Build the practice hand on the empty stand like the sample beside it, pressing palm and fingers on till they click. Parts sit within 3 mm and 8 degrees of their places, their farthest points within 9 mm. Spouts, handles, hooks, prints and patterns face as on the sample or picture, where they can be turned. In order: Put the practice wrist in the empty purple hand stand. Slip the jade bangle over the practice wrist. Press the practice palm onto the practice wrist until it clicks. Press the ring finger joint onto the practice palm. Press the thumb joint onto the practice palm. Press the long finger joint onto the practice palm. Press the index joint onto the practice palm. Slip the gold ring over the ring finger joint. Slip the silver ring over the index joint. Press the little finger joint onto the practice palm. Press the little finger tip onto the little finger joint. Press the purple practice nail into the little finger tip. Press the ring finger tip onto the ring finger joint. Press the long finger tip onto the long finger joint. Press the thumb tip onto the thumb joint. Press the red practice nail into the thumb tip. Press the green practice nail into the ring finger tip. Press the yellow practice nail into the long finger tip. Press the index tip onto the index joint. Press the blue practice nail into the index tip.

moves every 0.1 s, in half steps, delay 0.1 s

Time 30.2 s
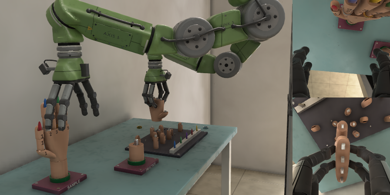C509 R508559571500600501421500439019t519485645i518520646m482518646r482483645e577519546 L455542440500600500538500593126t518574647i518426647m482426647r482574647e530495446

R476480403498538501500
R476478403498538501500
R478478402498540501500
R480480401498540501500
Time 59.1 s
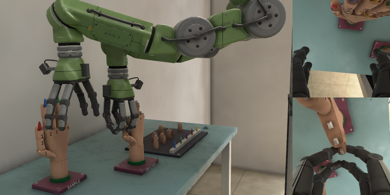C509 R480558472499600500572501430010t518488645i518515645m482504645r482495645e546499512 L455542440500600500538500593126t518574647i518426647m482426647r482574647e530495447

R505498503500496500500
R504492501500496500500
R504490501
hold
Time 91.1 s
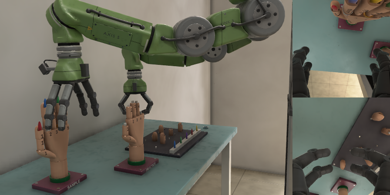C509 R488569558501600492600499504035t518473632i518524630m482525631r482476630e563504547 L455542440500600500538500593126t518574647i518426647m482426647r482574647e530494446

R505540599507488502500t500503498i500503501m500503501r500497501
R505540597506488500500t500500501
R505540597506488500500r500495502
R505540597507488502500
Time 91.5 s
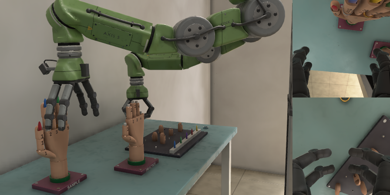C509 R489578579501600495599499512031t518475630i518522630m482523630r482478630e559505553 L455542440500600500538500593126t518574647i518426647m482426647r482574647e530494447

R504536589505490503500
R504532577505492503500
R504522556505494503500
R503514535
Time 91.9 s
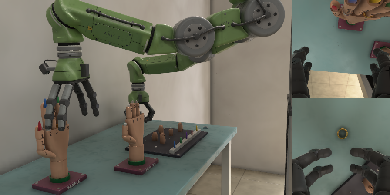C509 R490586598501600498598499520032t518476631i518524630m482524631r482476631e554505562 L455542440500600500538500593126t518574647i518426647m482426647r482574647e530494447

R501504516503498501500
hold
hold
hold
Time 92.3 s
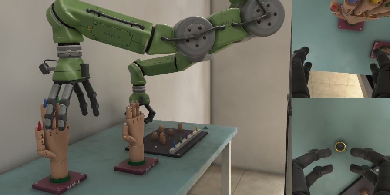C509 R490588603500600500598500522032t518476631i518524630m482524631r482476631e553505564 L455542440500600500538500593126t518574647i518426647m482426647r482574647e530494446

hold
hold
R501498497
hold
hold
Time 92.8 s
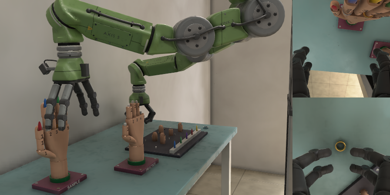C509 R490588603500600500598500522032t518476631i518524630m482524631r482476631e553505564 L455542440500600500538500593126t518574647i518426647m482426647r482574647e530494446

hold
R499508498
R499518498
R499524498
R502528499
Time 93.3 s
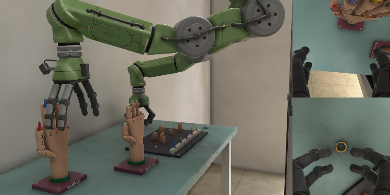C509 R489591602500600500598500522032t518476631i518524630m482524631r482476631e553505564 L455542440500600500538500593126t518574647i518426647m482426647r482574647e530494447

R502524499
R502516499
hold
hold
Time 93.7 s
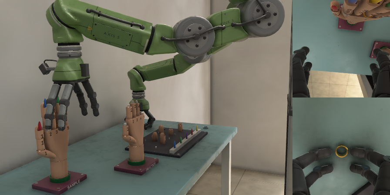C509 R489595603500600500598500522032t518476631i518524630m482524631r482476630e551506565 L455542440500600500538500593126t518574647i518426647m482426647r482574647e530494447

Rt500505500i500498500m500497500r500503500
Rt500507500i500495500m500495500r500505500
hold
R502500499i500495500m500495500r500505500
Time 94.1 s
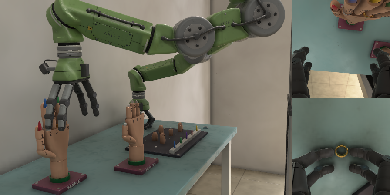C509 R489595602500600500598500522025t518481631i518522630m482521631r482479630e552506565 L455542440500600500538500593126t518574647i518426647m482426647r482574647e530494447

Ri500495500m500495500r500505500
Rt500496500i500500501m500495500r500505500
Ri500501500m500495500r500505500
Rm500495500r500505500
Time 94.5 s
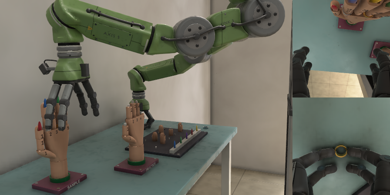C509 R489595602500600500598500522022t518480631i518519631m482516630r482484630e552506565 L455542440500600500538500593126t518574647i518426647m482426647r482574647e530494446

Rm500495500r500505500
Rm500495500r500505500
Rm500495500r500505500
Rm500495500r500505500
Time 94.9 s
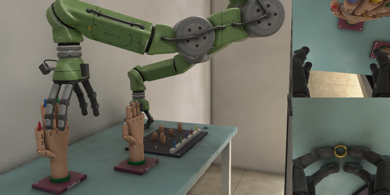C509 R489595602500600500598500522025t518479630i518520630m482510630r482490630e551506565 L455542440500600500538500593126t518574647i518426647m482426647r482574647e530494447

Rm500495500r500505500
Rt500503500i500499500m500499500r500501500
Rt500506499i500495498m500497498r500503498
Rt500507499i500493498m500495497r500505497
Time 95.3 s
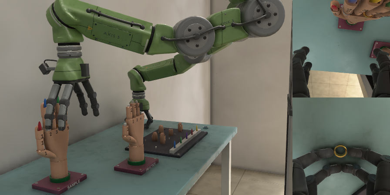C509 R489595602500600500598500522024t518480630i518519630m482507631r482493631e551506565 L455542440500600500538500593126t518574647i518426647m482426647r482574647e530494446

hold
R502494499t500504499i500494498
R502488499m500495498r500505498
R503480501t500504498
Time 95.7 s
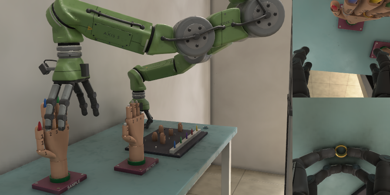C509 R489595602500600500598500522019t518483631i518518630m482506630r482494630e552506565 L455542440500600500538500593126t518574647i518426647m482426647r482574647e530494446

R502476499500498500500
R502472487500492500500
R503468470500482500500
R503462453500474500500
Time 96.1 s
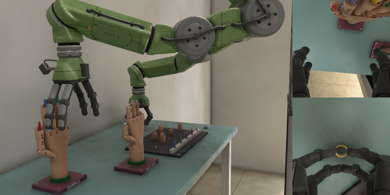C509 R489590601500600500597500526019t518483631i518518630m482506630r482494630e553506563 L455542440500600500538500593126t518574647i518426647m482426647r482574647e530494447

R506460441500468500500
R507460430500466500500
R508460428500464500500
R506460429497462499500
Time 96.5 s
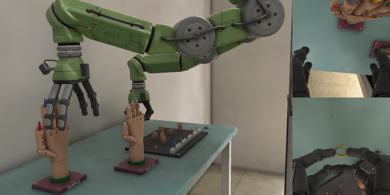C509 R490581588500600501588500547019t518483631i518518630m482506630r482494630e559506556 L455542440500600500538500593126t518574647i518426647m482426647r482574647e530494446

R506462429497462499500
R506460429499464498500
R508460428500464500500
R508458428498464501500
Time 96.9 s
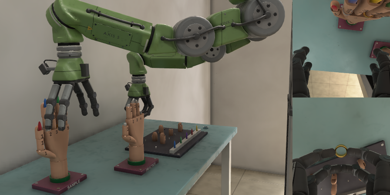C509 R491573573500600501572500569019t518483631i518518630m482506630r482494630e564505550 L455542440500600500538500593126t518574647i518426647m482426647r482574647e530494447

R510458427497464499500
R510458429499462498500
R509458432499462498500
R509458432498464501500
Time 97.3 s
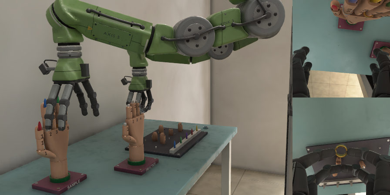C509 R493564558500600501551499586019t518483631i518518630m482506630r482494630e569502545 L455542440500600500538500593126t518574647i518426647m482426647r482574647e530494447

R509456430498464501500
R509458430499464498500
R509458430499464498500e501490485
R510460429497464499500e501496485
